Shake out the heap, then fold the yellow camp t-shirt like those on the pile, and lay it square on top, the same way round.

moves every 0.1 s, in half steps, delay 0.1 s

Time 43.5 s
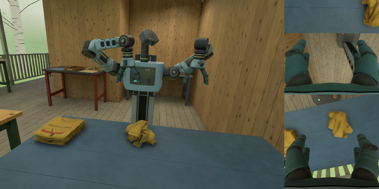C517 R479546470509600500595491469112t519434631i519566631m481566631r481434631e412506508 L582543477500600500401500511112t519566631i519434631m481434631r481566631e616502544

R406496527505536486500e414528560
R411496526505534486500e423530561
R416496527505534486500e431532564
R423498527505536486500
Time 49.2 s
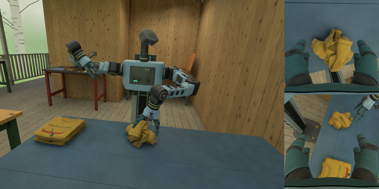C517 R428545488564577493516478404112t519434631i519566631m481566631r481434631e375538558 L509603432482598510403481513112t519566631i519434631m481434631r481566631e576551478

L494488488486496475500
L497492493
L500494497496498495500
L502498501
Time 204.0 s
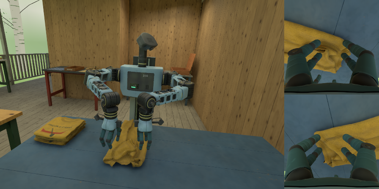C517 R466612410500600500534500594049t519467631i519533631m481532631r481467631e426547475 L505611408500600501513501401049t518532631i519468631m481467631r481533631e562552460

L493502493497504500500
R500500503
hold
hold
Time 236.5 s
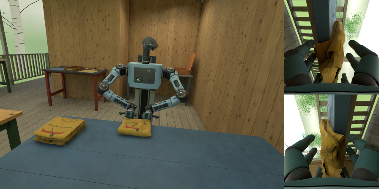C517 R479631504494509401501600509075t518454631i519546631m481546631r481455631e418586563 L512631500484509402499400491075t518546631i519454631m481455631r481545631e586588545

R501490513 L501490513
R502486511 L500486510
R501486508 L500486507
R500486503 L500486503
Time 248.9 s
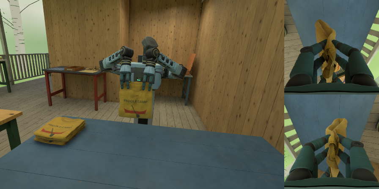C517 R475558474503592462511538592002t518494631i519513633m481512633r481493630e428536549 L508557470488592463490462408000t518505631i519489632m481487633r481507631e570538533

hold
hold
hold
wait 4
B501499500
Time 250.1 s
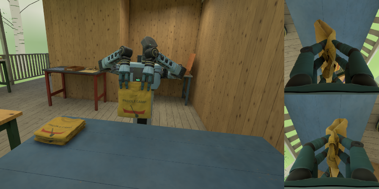C517 R472557473502592462510538592002t518494631i519513633m481512633r481493630e426536548 L505557469488592463490462408000t518505631i519489632m481487633r481507631e568538532

B517464500
B520458500
L500498503 B522452500
B524447500
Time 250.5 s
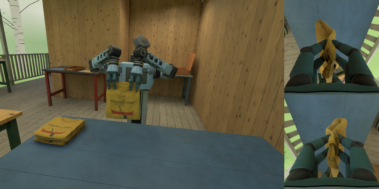C517 R454557467503592462511538592002t518494631i519513633m481512633r481493630e410536543 L487557463489592464489463408000t518505631i519489632m481487633r481507631e551537526

B526443500
B528441500
B529439500
B529438500
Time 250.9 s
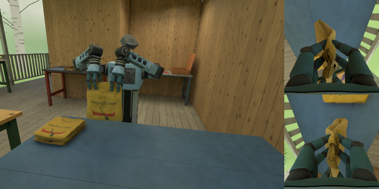C517 R427557458503592462511538592002t518494631i519513633m481512633r481493630e384536534 L460557454489592464489462408000t518505631i519489632m481487633r481507631e525538518

B529438500
B528439500
B527441500
B526444500
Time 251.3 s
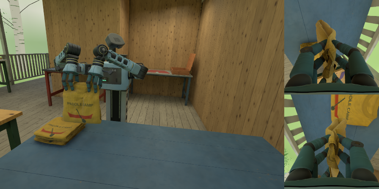C517 R399558448503592462511538592002t518494631i519513633m481512633r481493630e355536525 L431557444489593464489463408000t518505631i519489632m481487633r481507631e497537508

B524448500
B522453500
B519459500
B516465500
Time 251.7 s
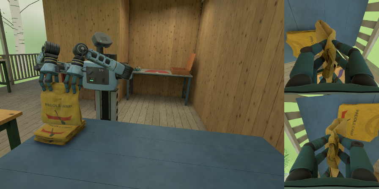C517 R375558440503592462511538592002t518494631i519513633m481512633r481493630e331536517 L408557437489593464489463408000t518505631i519489632m481487633r481507631e473537500

B513472500
B510480500
B506488500
hold
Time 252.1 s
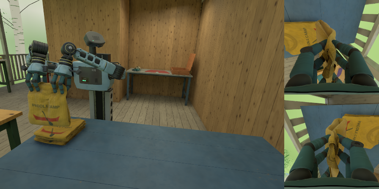C517 R363558436503592462511538592002t518494631i519513633m481512633r481493630e317536512 L396557433489593464489463408000t518505631i519489632m481487633r481507631e459537496

hold
hold
hold
hold
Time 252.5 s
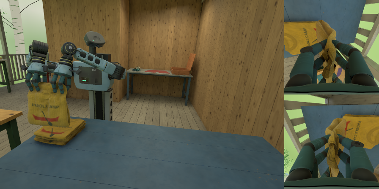C517 R364557437503592462510538592002t518494631i519513633m481512633r481493630e316536512 L397557433489592464489462408000t518505631i519489632m481487633r481507631e458537495

hold
hold
hold
hold
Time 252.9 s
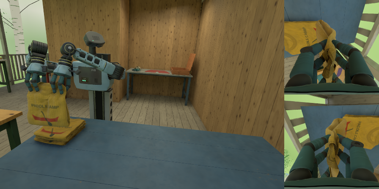C517 R363557436503592462511538592002t518494631i519513633m481512633r481493630e316536512 L396557433489593464489463408000t518505631i519489632m481487633r481507631e458538495

hold
hold
hold
hold
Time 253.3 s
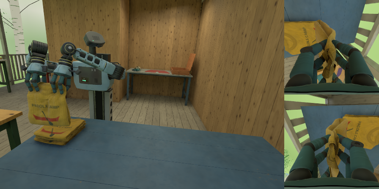C517 R363557436503592462511538592002t518494631i519513633m481512633r481493630e316536512 L396557433489593464489463408000t518505631i519489632m481487633r481507631e458538495

hold
hold
hold
hold
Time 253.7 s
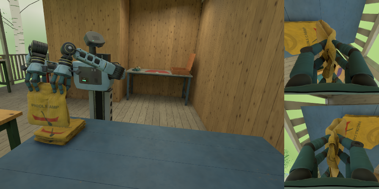C517 R363557436503592462511538592002t518494631i519513633m481512633r481493630e316536512 L396557433489593464489463408000t518505631i519489632m481487633r481507631e458538495

hold
R499500502 L499500502
R495502494 L496502492
R491506484500502500500 L491506482500502500500
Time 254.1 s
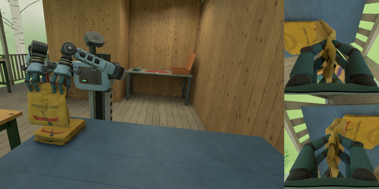C517 R363558436503592462510538592002t518494631i519513633m481512633r481493630e316536512 L396557432489592464489463408000t518505631i519489632m481487633r481507631e458538495

R487512474500504500500 L486512468500504500500
R485520470500506500500 L484520464500506500500
R486528478499506502500 L486528471497506500500
R492534487497506500500 L493536483
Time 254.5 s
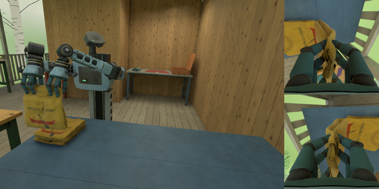C517 R361560431502593462513537592002t518494631i519513633m481512633r481493630e318537511 L393560427488593465487463408000t518505631i519489632m481487633r481507631e453537495

R497542498494504501500 L499544494494502501500
R500548503494502501500 L500548503493502503500
R500542510492500501500 L502542511491500503500
R503530519490500500500 L505528518489500502500
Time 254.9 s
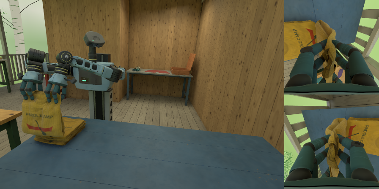C517 R360568430500591459514540590002t518494631i519513633m481512633r481493630e316541511 L393568425487591462486460410001t518505631i519489632m481487633r481507631e454542494

R505516535487500501500 L506516533489500502500
R507510549487500501500 L507512549489500502500
R509508560489500502500 L508510562489500502500
R510510566489500502500 L510510566487500501500
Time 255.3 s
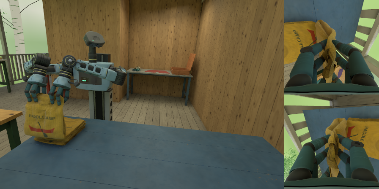C517 R361572436499588452514548587002t518494631i519513633m481512633r481493630e309544513 L394572431486588455486453413001t518506631i519489632m481487633r481507631e462546494

R510514563489500502500e462504520 L511512564489500502500
R509516557489500502500e466506518 L510516558489500502500e542512513
R508520552489500502500 L509520553489500502500e539510510
R507522549489500502500 L508522547489500502500
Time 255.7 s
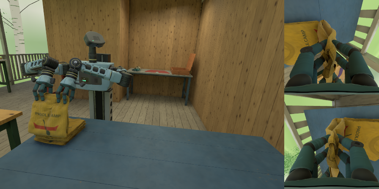C517 R363574447498584445513555583002t518494631i519513633m481511633r481493630e302546517 L395574442485584447487446417001t518506631i519489632m481487633r481507631e472550496

R508526547489500502500 L507526546489500502500
R507530546489500502500 L507530546489500502500
R506534543489500502500 L508534545487500501500
R506536543489500502500 L506534543487500501500
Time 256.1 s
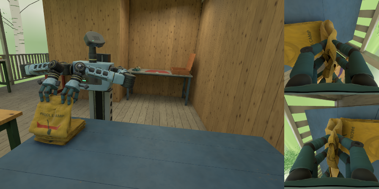C517 R364579455497579439512561578002t518494631i519513633m481511633r481493630e298549519 L397579449484579441488439422001t518506631i519489632m481487633r481507631e478552498

R506536541487500501500 L506536541489500502500
R506536541487500501500 L504536539488500504500
R505536538489500502500 L506538536488500504500
R506538536489500502500 L506538536487500501500
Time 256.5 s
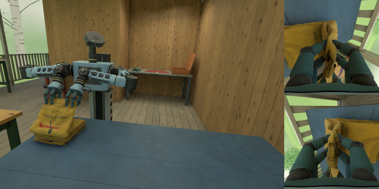C517 R365586462496574433512567573002t518494631i519513633m481511633r481493630e295552521 L398586456482574435489433427001t518506631i519489632m481487633r481507632e482556500

R506540533488500504500 L506542533487500501500
R504542532486500502500 L504542532487500501500
R504540529487500501500r500542464 L504540529489500502500
R504536525489500502500 L504536525489500502500
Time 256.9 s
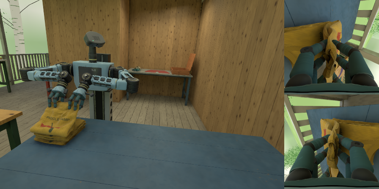C517 R366593467495568427511573567002t518494631i519512633m481511633r481492630e294556522 L399593462482568429489427432000t518506631i519489632m481487633r481508632e485560501

R503530519492500501500 L503528519492500501500
R502522514494500501500 L501520513493500500500
L501512508
L499504504
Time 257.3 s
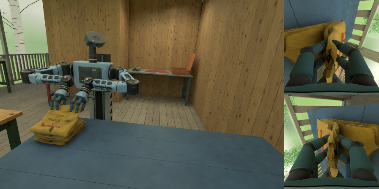C517 R367598470495565424510576564002t518494631i519512633m481511633r481492631e294559522 L399598465481565426490424436000t518506631i519489632m481487633r481508632e486564503

hold
L500498503499500502500
hold
hold
L499500502
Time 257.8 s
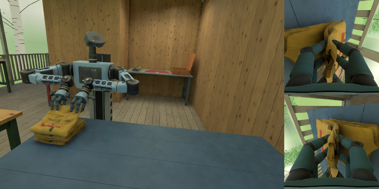C517 R366599470495565424510576564002t518494631i519512633m481511633r481492631e294560522 L399599465481564426490423436000t518506631i519489632m481487633r481508632e486564503

R500500503497500500500
hold
hold
hold
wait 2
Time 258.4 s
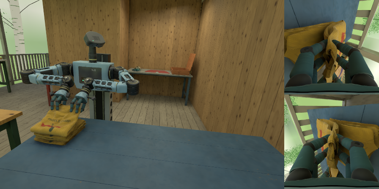C517 R367599470495564423510577563002t518494631i519512633m481511633r481492631e294560522 L399599465481564426490423436000t518506631i519489632m481487633r481508632e486564503

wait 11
R499502504 L501502506
R500508507497500500500 L501508508497500500500
R502514511496500499500 L502514511496500499500
R502520514496498499500 L502520514494500501500
R501522516494498501500 L501522516494500501500
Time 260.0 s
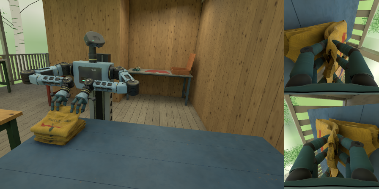C517 R367600471495563422510578562002t518494631i519512633m481511633r481492631e294561523 L399600466481563425490422438000t518506631i519489632m481487633r481508632e486565503

R501522516494498501500 L501524516494500501500
R502524514493500500500 L502522514494500501500
R502524514493500500500 L502524514494500501500
R501526513494500501500 L502524514494498501500
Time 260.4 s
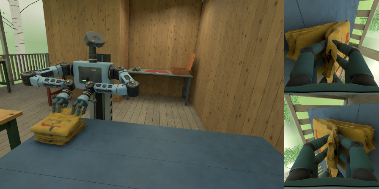C517 R367605473495560420509580559002t518494631i519512633m481511633r481492631e294563523 L400605469481560423491420440000t518506631i519489632m481487633r481508632e486568504

R502524511494498501500 L501524513
R500522510 L502522511496498499500
R501520508497500500500 L501520508
R501516506497500500500 L501516508496500499500
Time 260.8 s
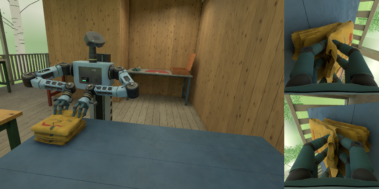C517 R367609475496558418508582557002t518494631i519512633m481511633r481492631e294566523 L400609470481558421491419442000t518506631i519489632m481488633r481508632e486570504

R502512504 L501512506
hold
hold
hold
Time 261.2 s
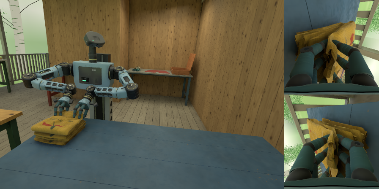C517 R367611476495557418508582557002t518494631i519512633m481511633r481492631e295567524 L400611471481557420491418443000t518506631i519489632m481488633r481508632e485572505

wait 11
R499498502m500453459r500542464
R499496502t501524483i500460470m500460469r500535473 L500496500t500475484i500540470m500541470r500463471
R500494500t501505495i500482489m500483489r500513492 L500494500t500495495i500517489m500518489r500486490
R500494500t500487500i500506498m500507498r500490500 L500494500t500513500i500493498m500495498r500510499
R500494500t500484500i500512499m500512498r500485500 L500494500t500517500i500487499m500489498r500515499
R500494500t500483501i500514500m500514499r500483501 L500494500t500518501i500485500m500487499r500516500
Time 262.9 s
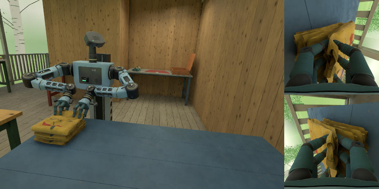C517 R367611475495557418508582556005t518490630i519512631m481512632r481491630e295567524 L400611471481557420491418443003t518509630i519489631m481487632r481511631e485571505

R500494500t500490501r500487501 L500494500t500511501m500489500
R500494500t500497500i500504500m500504500r500495500 L500494500t500503500i500496500m500496500r500504500
R500494500t500501500i500499500r500500501 Lt500499500m500500501r500499500
Ri500499500m500498500r500502500 L500496500t500498500i500501500m500502500r500498500
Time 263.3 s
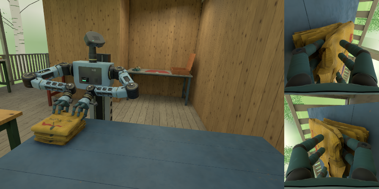C517 R367610475495557418508582556033t518475631i519524631m481525631r481475631e295567524 L400610470481557420491418443034t518525631i519475631m481475631r481525631e486571505

Ri500499500
Rt500501500 Li500501500
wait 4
R500498503
hold
hold
hold
B496500500
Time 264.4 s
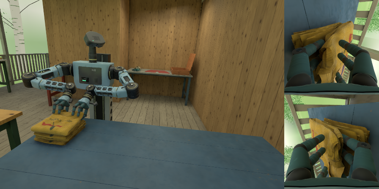C517 R367609475495557418508582556030t518477631i519523631m481523631r481477631e295567523 L400609470481557420491418443031t518523631i519477631m481477631r481523631e486571505

B483500500
B468500500
B456500500
B452500499
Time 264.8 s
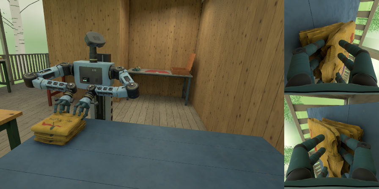C517 R368610481495557418508582557030t518477631i519523631m481523631r481477631e295567530 L401610476481558420491418443031t518523631i519477631m481477631r481523631e486571512

B457500499
B470500500
B486500500
L499504492502500501500
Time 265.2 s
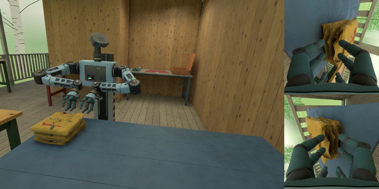C517 R370609501495556417508583556030t518477631i519523631m481523631r481477631e297567549 L403609496481557420491418444031t518523631i519477631m481477631r481523631e488571529

hold
hold
hold
hold
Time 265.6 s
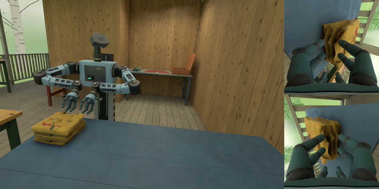C517 R370610500495557418508582557030t518477631i519523631m481523631r481477631e297567549 L403610495481557420492418443031t518523631i519477631m481477631r481523631e488571530

hold
hold
hold
R498486506504500501500t500495500i500505500m500505500r500495500 L504486505504498498500t500505500i500495500m500495500r500505500
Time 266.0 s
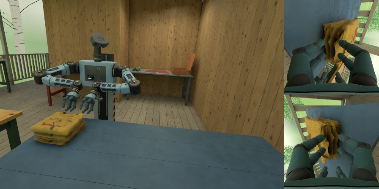C517 R370609501495557418508582556030t518477631i519523631m481523631r481477631e297567549 L403609496481557420492418443031t518523631i519477631m481477631r481523631e488571530

R494470508510500500500t500483500i500517500m500517500r500483500 L508470510508498499500t500517500i500483500m500483500r500517500
R490448510516500499500t500472500i500528500m500529500r500472500 L512448511515496496500t500528500i500472500m500472500r500528500
R489436509520500499500t500464500i500536500m500537500r500463500 L516434511521494495500t500535500i500464500m500464500r500536500
R485428507523500499500t500472500i500530500m500530500r500470500 L519428508523494494500t500528500i500470500m500470500r500530500
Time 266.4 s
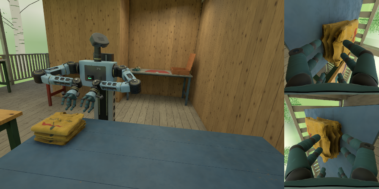C517 R369605502495561421508579561057t518462631i519536632m481536631r481464632e296564550 L404605497483561423491421439058t518538632i519464631m481464632r481536632e489569530

R484426506524500500500t500483499m500519499 L518426505523494494500t500517499
R482428502524500500500i500509499 L519426501523494494500i500491499m500491499r500509499
R483428500526500501500r500497499 L519428497525494493500
R481430496525502503500 L518430491523496492500
